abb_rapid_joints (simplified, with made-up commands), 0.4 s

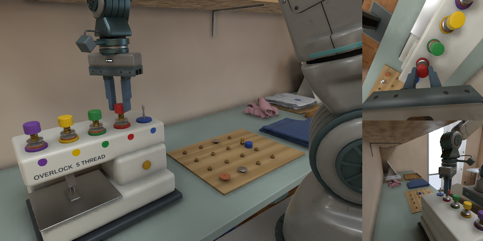R joints -30 18 -15 105 6 58 62, 505 145 259, 0 0 -100, 76 65 0, 27. Torso joints 537. Base. Camera -44 329 418, 79 -51 -34, -55 -83 -2
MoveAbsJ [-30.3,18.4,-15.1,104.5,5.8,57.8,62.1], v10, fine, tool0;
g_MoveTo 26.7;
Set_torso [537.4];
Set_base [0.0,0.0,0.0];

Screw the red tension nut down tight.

MoveAbsJ [-39.2,19.6,-26.2,104.5,10.4,58.2,110.0], v150, fine, tool0;
g_MoveTo 18.0;
